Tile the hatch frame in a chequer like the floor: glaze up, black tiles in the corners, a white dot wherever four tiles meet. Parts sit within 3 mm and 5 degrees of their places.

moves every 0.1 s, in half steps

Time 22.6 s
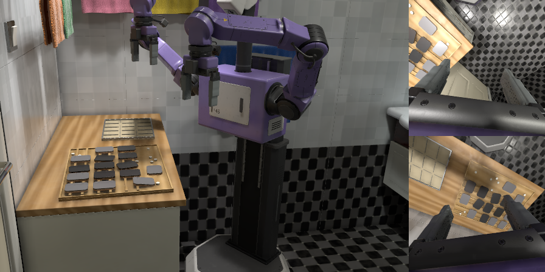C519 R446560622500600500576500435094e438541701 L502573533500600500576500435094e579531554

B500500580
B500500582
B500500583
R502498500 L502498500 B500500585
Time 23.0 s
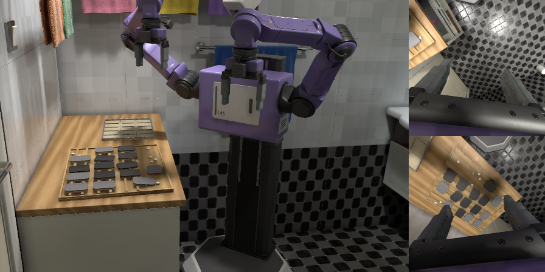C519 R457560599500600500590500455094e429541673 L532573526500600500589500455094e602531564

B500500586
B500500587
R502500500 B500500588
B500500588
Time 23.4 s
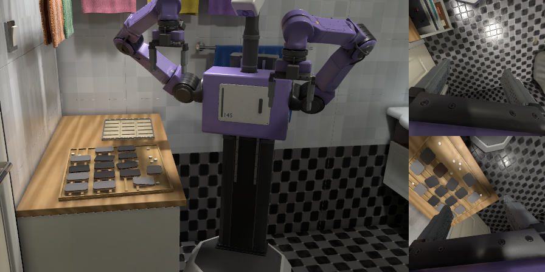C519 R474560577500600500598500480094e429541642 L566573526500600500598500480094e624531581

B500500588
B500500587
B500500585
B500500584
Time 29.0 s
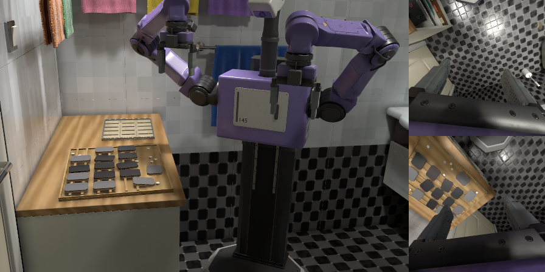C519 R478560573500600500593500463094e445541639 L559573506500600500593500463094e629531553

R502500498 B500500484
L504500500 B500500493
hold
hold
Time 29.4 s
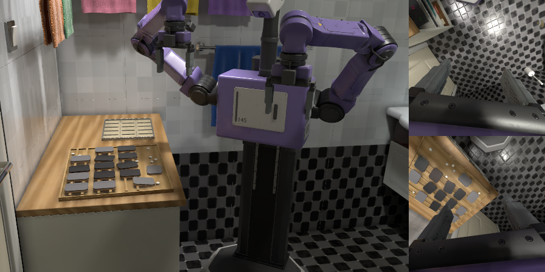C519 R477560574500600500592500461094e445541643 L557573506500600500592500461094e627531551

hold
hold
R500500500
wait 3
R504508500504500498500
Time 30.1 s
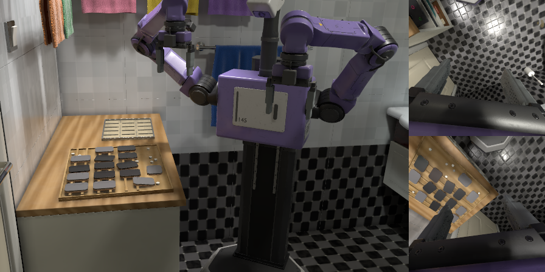C519 R478560574500600500592500461094e445541643 L557573506500600500592500461094e627531551

R512520498510500496500e506492492
R524538494518500494500e514484486
R534556492526500490500e522476480
R542574489534502486500e528470472
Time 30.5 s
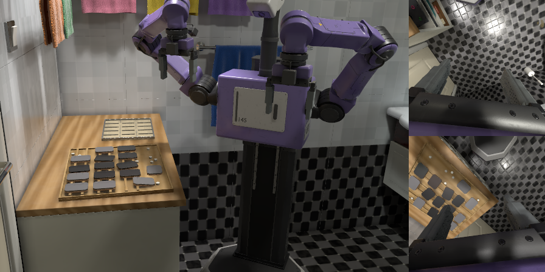C519 R481566573504599510592500461094e447539641 L557573506500600500592500461094e627531551

R546590489540506483500e536466465
R546604491544512479500e543462459
R542614491544520477500e551460455
R532622492540530477500e557458455
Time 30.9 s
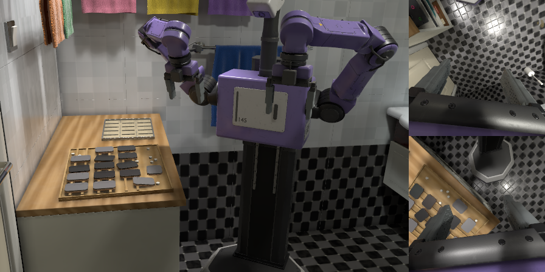C519 R488583572516593533589500455094e453533635 L557573506500600500592500461094e627531551

R516628490534540482500e565458453
R494630490526548486500e571460455
R470628488518556494500e575462457
R440622487506560502500e579466459
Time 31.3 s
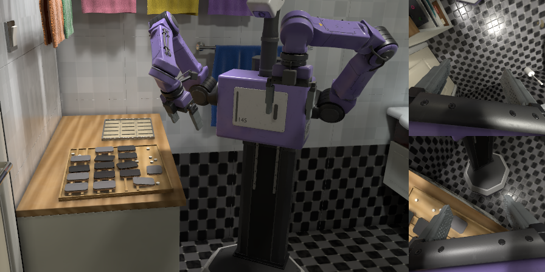C519 R488603570533585541575503434094e464527627 L557573506500600500592500461094e627531551

R412612489496562512500e581468463
R384598494486562522500e584472467
R362576500480558532500e584476471
R344552508477554540500e582480475
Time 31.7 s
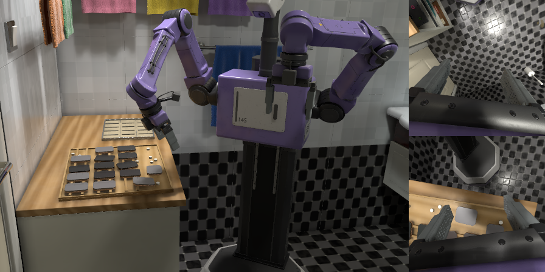C519 R470619569535591524548505413094e476523621 L557573506500600500592500461094e627531551

R338530516475546546500e578484479
R342508522477540548500e572488481
R354492526479534546500e564490485
R374480528483526542500e554494487
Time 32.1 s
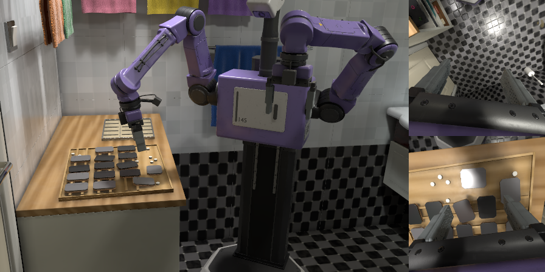C519 R446621572515599506527502404094e487521618 L557573506500600500592500461094e627531551

R400476525487520536500e544496491
R428478519490514526500e532498494
R458486513494508516500
hold
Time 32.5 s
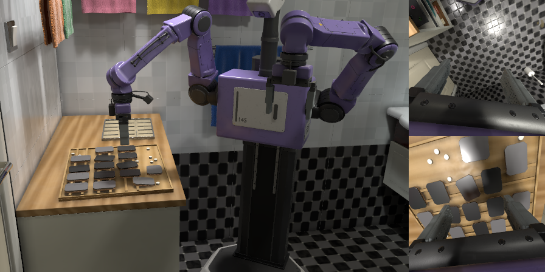C519 R434618575501600500519500402094e493520617 L557573506500600500592500461094e627531551

hold
hold
hold
R496508494500500500469
R488518486
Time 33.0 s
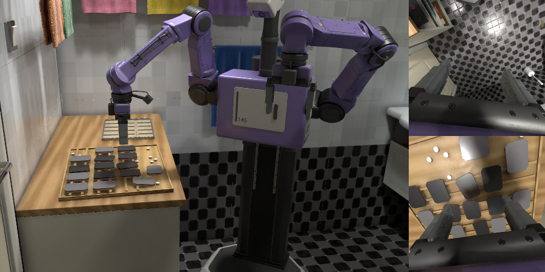C519 R434618575500600500519500402074e493520616 L557573506500600500592500461094e627531551

R474538470500498500500
R459558457500496502500
R449572447500494502500
R445578443
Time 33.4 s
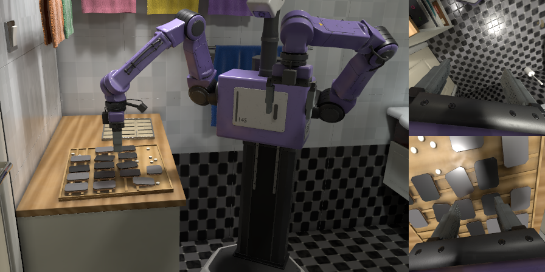C519 R429625569500600500520500402063e486524610 L557573506500600500592500461094e627531551

R449572445500494500500
R455562453
R467548464500496502500
R478538474
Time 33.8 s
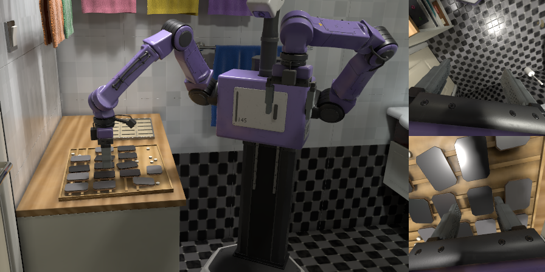C519 R421636562500600501523500403063e477532602 L557573506500600500592500461094e627531551

R488530484
R494526492
hold
hold
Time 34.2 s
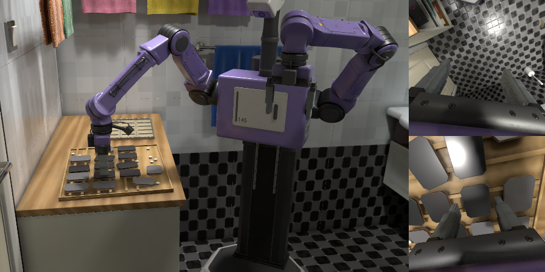C519 R419640560499600501523501403063e474535599 L557573506500600500592500461094e627531551

hold
hold
R500510500500500498500
R500520500
R500526500498500498500
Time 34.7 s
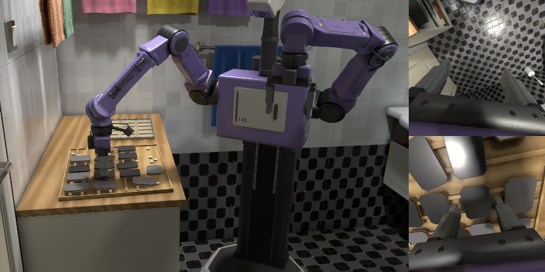C519 R420642560500600500524500403063e474536599 L557573506500600500592500461094e627531551

R500522500
hold
hold
hold
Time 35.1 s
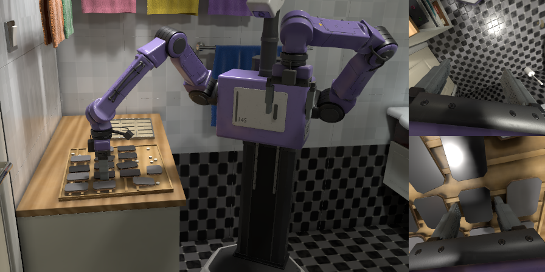C519 R419644560500600500524500403063e472537599 L557573506500600500592500461094e627531551

R500500500500500500492
hold
R500500500500500500492
hold
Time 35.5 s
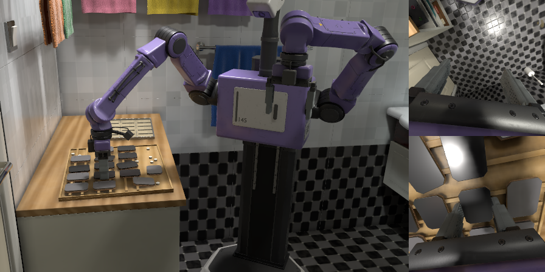C519 R419644560500600500524500403052e472537599 L557573506500600500592500461094e627531551

hold
hold
R500486500500500500492
R500472502
R498460514
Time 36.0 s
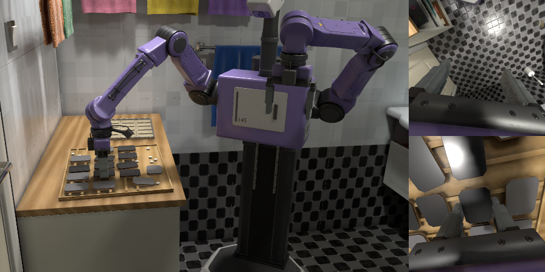C519 R419642560500600499524499403052e473536599 L557573506500600500592500461094e627531551

R496456532
R489458566
R483466598
R478476624502502500500
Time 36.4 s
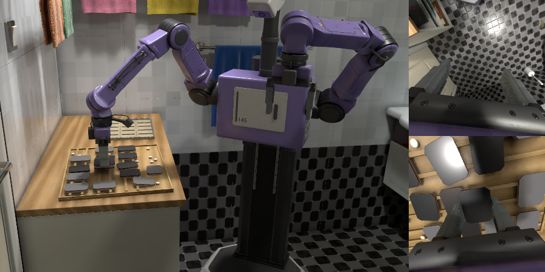C519 R418636570500600499524499403052e474531605 L557573506500600500592500461094e627531551

R478486636
R478494640
R478498640
R476500642
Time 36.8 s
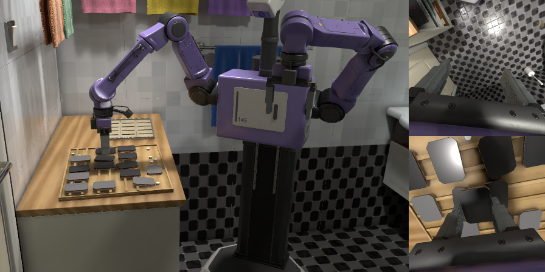C519 R414635592500600500523500403052e473526616 L557573506500600500592500461094e627531551

R476500642500502500500e489484560
R476500644e495490540
R476500642e498496518
R476500642502502500500e496502502
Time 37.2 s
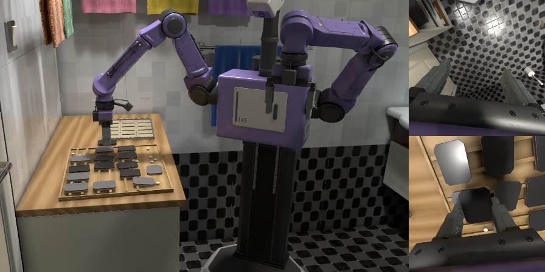C519 R410635615500600499522499402052e471524625 L557573506500600500592500461094e627531551

R478500642e490506494
R476498642e482510494
R476498642e472514500
R474498642502502502500e464516509
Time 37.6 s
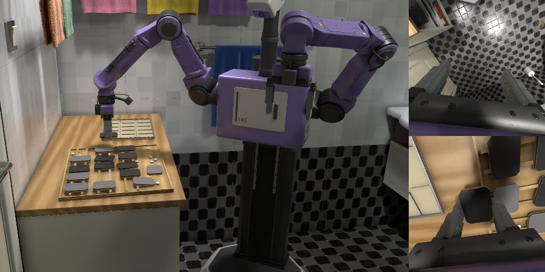C519 R406635637501600499521499402052e469525625 L557573506500600500592500461094e627531551

R474498642e458520513
R476500642e454522525
R476500644e448526527
R476500642e444532531
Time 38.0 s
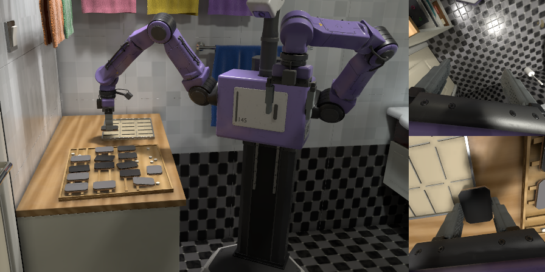C519 R402635660500600500521499402052e462528628 L557573506500600500592500461094e627531551

R476498642e442536535
R476500642502502500500e441540541
R476500642e443544549
R476500642e441550553
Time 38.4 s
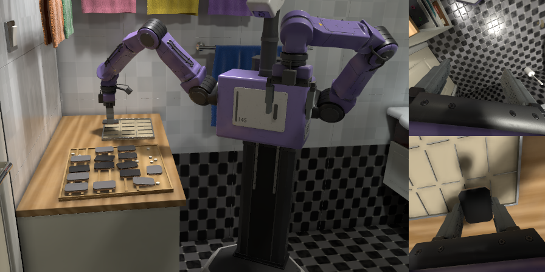C519 R398635683500600500520500402052e452534635 L557573506500600500592500461094e627531551

R476502644502502502500e443556557
R476506642e441566561
R476512640e445572569
R478518628e451576567
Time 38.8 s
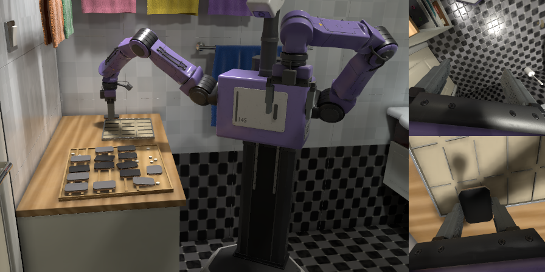C519 R394636705500600500519500402052e443544645 L557573506500600500592500461094e627531551

R482524612e459574565
R487530584e467566548
R491532556e474556532
R494532530e482540516
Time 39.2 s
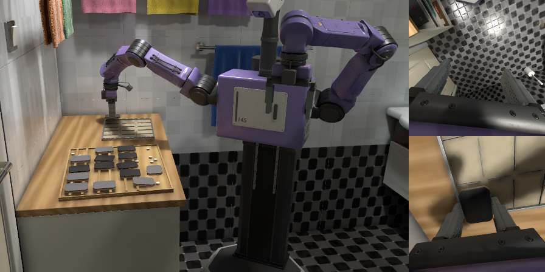C519 R392641719500600500519500402052e437555653 L557573506500600500592500461094e627531551

R496528514e488528508
R498518504
hold
hold
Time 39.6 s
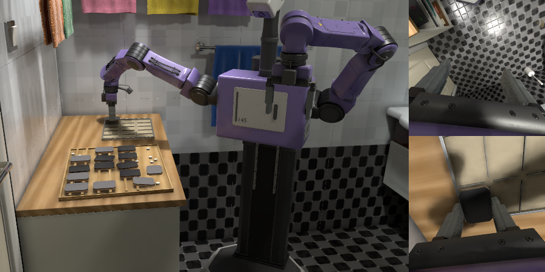C519 R392644720500600501519501402052e436558654 L557573506500600500592500461094e627531551

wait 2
R502506500498502500500
R502510500
R502512500498502498500
R502510500500502498510
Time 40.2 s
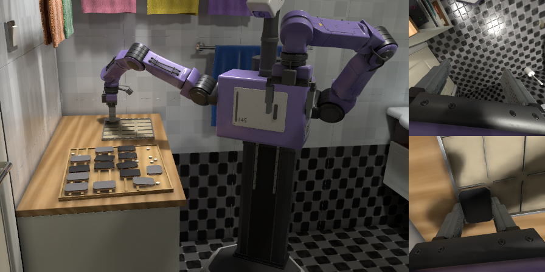C519 R392645720500600500518500402052e436559655 L557573506500600500592500461094e627531551

hold
R500504500500500500500
hold
hold
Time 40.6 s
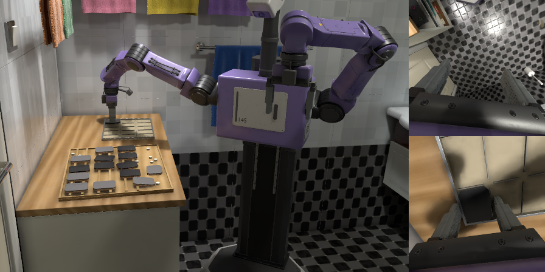C519 R392646720500600500518500402062e435559655 L557573506500600500592500461094e627531551

hold
R500486500
R500472498
R502458486
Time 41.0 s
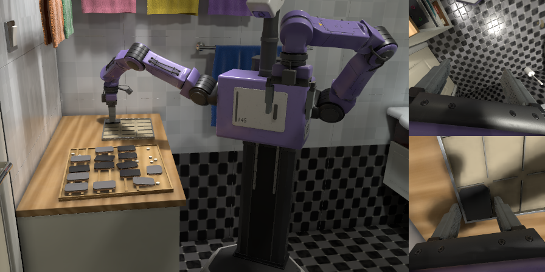C519 R392643720500600500518500402062e436559655 L557573506500600500592500461094e627531551

R504450466
R505452430
R507458396
R508472368e529446396
